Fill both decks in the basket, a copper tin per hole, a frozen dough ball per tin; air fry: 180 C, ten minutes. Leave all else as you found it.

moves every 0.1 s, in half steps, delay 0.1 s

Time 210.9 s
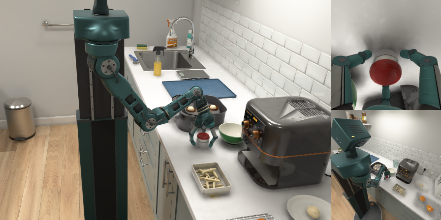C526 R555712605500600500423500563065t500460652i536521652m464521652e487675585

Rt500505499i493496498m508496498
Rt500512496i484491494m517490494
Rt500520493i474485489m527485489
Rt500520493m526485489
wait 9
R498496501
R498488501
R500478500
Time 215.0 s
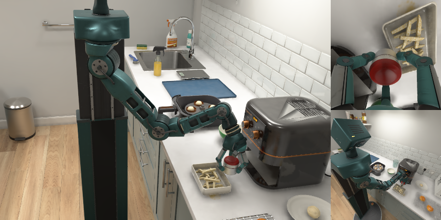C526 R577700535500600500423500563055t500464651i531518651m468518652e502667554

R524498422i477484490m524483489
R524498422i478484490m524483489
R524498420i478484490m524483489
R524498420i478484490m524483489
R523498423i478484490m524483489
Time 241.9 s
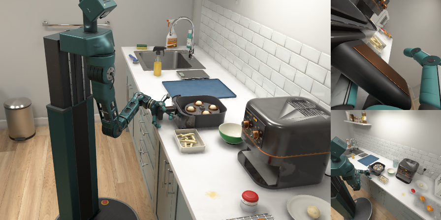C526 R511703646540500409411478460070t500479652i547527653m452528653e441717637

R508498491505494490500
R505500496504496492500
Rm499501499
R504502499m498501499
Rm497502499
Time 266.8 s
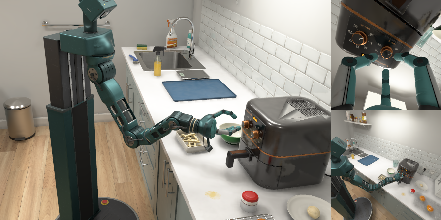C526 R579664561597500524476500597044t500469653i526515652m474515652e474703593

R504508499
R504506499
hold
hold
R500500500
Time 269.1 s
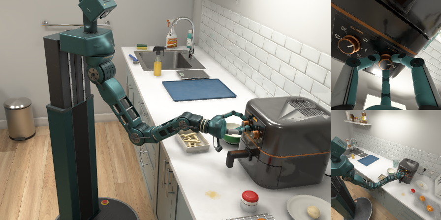C526 R590665564597500524476500597029t500476652i519511651m480512652e480699595

Rt500527485i469482478m533481476
Rt500522488i475486484m528484482
Rt500521490i477487486m526485484
Rt500523488i474485483m529483481
R498500501501500502500t500526486i471483479m532481477
R498500501512500504500
R498500501528500508500
R497500499550500511500
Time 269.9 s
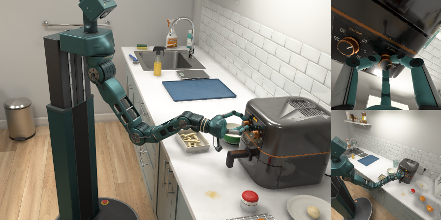C526 R590665564597500524476490597027t500478651i517510650m480511651e481699594

R497500499566500516500
R497500499574500519500
R497500499577500521500t500524487i472484481m531481479
R497500499577500521500m530482479
R499500498577500521500t500525486i471483479m532481477
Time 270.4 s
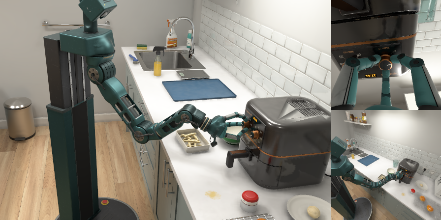C526 R590665564597499524482435574027t500478651i518510650m480511651e484694591

R499500498577500521500m532481477
R499500498577498521500m532481477
R499502498577498521500
R499502498577500521500
R497502499577500521500
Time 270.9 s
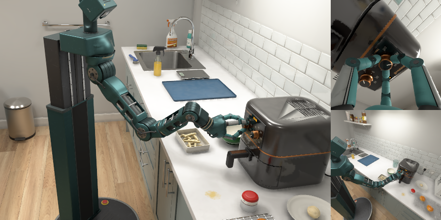C526 R590665564597500523498400506027t500478651i518510650m480511651e489685582

R497502499578500520500
R499502498578498518500
R497504499576498519500
R497504499577500521500m532480477
R497504499578500520500m532480477
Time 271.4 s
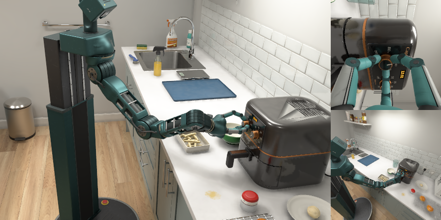C526 R590664564597500523514421440027t500478651i518510650m480511651e489679576

R497504499578500520500m532480477
R497504499578498520500m532480477
R497504499576500519500m531480477
R498504501576500519500m531480477
R498504501578500518500m531480477
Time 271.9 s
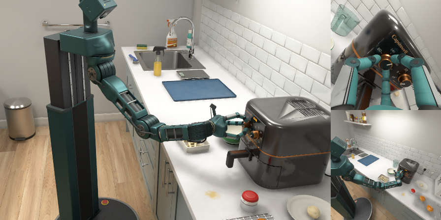C526 R590664564597500523523474406027t500478651i518510650m481511651e489678574

R498504501578500518500m531480477
R498504501566500516500m531480477
R498504501551500512500m531480477
R496504501528500508500m531480477
R496504501511500502500m531480477
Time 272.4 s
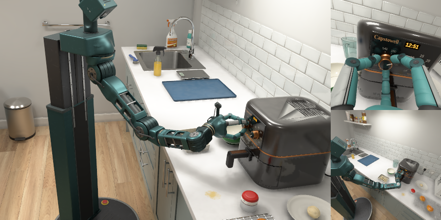C526 R590664564597500524522533408027t500478651i518510650m481511651e487681575

Rm531480477
Rm531480477
Rt500522489i475485483m527482481
Rt500509496i489493495m512492494
Rt500499500i500500501m500500501
Rt500499500i501500500m499500500
Rt500499500i501501500m499501500
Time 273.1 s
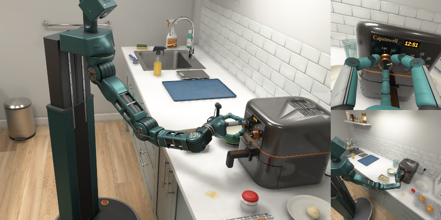C526 R589665564597500524522535409031t500476651i520512652m479512652e487681575

Rt500498500i501500499m498501499
R503502501t500497500i501500499m498501500
Rt500498500m498501500
Ri500500499
hold
hold
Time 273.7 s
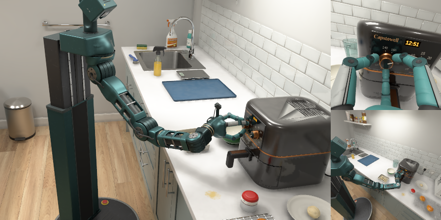C526 R590665564597500524522534409036t500474651i522513651m477513651e487681576

Ri499499499
hold
R484498497
R465498491498500501500
R459502486482502496500
R465504484461504490500t500499500i502501501m499501500
R475504483442506484500t500498501i503502502m498501501
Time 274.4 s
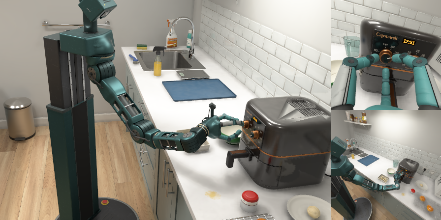C526 R582665562598500522522521405036t500473651i522513650m477513651e482685575

R484506482430508481500t500497501i504502502m497501501
R493506479425506479500
R497504473425506477500i502501501
R501500472425504477500t500499500
R502500474425502477500
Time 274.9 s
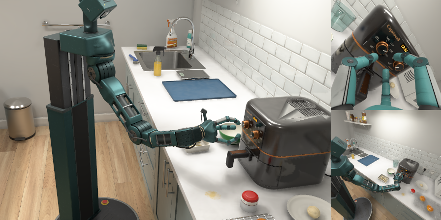C526 R580666556598494518514460410042t500471652i525515652m475515652e481685573

R503498478425500477500
R504498480425500477500
R504498480423500479500
R502498480424500481500
R501498478424500481500
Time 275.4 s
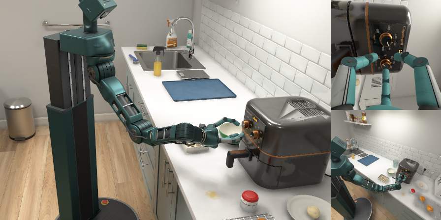C526 R581666550596489525499407464043t500470652i526515652m475515652e482682571

R504498480422502482500
R506498479423504484500
R508498480425506483500
R509498482424508481500
R509498484423508484500
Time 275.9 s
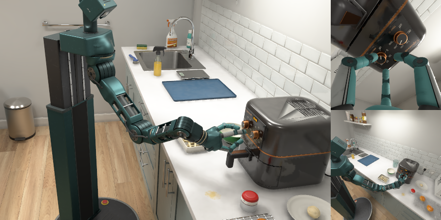C526 R582666544596493528484407533043t500470652i526515652m474515652e482685574

R510498486423508486500
R509498489426508487500
R508498491437508488500
R506498492451506491500
R503500495471504495500
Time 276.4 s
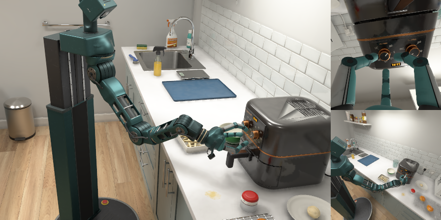C526 R585665541597499525479446581043t500470652i526515652m474515652e481689578

hold
hold
hold
R515498506500500500500
R528496508
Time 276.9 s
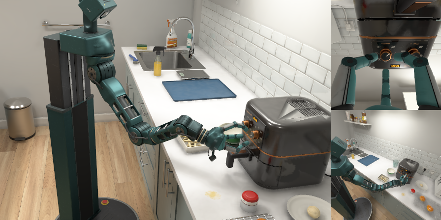C526 R586665541597500524479450584043t500470652i526515652m474515652e482689579

R535496509
R532498508
R530498509
R525498506
R516500505
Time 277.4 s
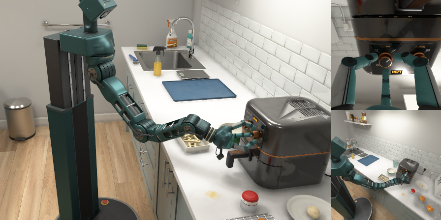C526 R594664543597500524479450584043t500470652i526515652m474515652e487685580

hold
R500500500
hold
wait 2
Rt500505500i495497500m505497500
Rt500511500i491495500m509495500
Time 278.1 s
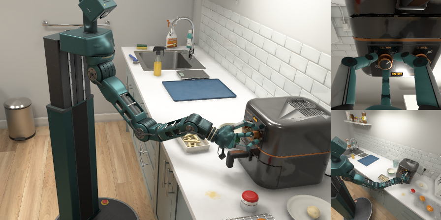C526 R595665544597500524479450584041t500471652i525515652m475514652e487685580

Rt500503499i495497498m505497498
Rt500512495i484491492m516491492
Rt500521488i474485483m527485482
Rt500528485i469482478m532481477
Rt500524487i473484481m529483480
Rt500518491i480488488m522487487
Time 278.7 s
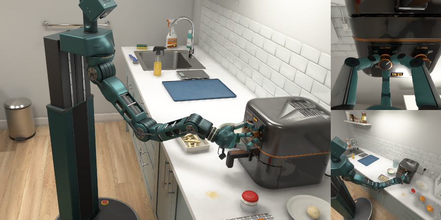C526 R595665544597500524479450584027t500477651i518510650m481511651e487685580

Rt500521490i477486486m525485485
Rt500520491i478487487m524486486
R497500499507500502500t500518491i480488488m522487487
R497500499521500506500m522487487
R497500499539500510500t500520491i479487487m523486486
R497500499558500514500t500522489i475485484m526484483
R497500499567500518500t500525487i472483481m529482479
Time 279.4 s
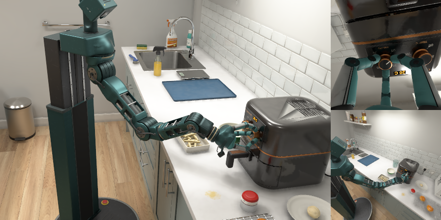C526 R595665544597500524483429568027t500477651i518510651m481511651e488681578

R498500501570500519500t500526485i471483479m531481477
R498500501572500518500m531481478
R497502499572500518500t500526486m530481478
R497502499572498518500m530481478
R498502501572498518500i471483480m530481478
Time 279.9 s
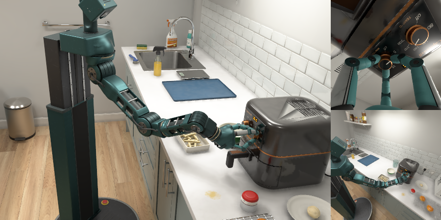C526 R595664543597499523496401512027t500477651i518510650m481511651e491671571

R498502501572500518500m530481478
R498502501570500519500m530481478
R498502501563498517500i471482480m530480478
R498502501549498513500i472482480m530480478
R496502501532500508500i472482480m530480478
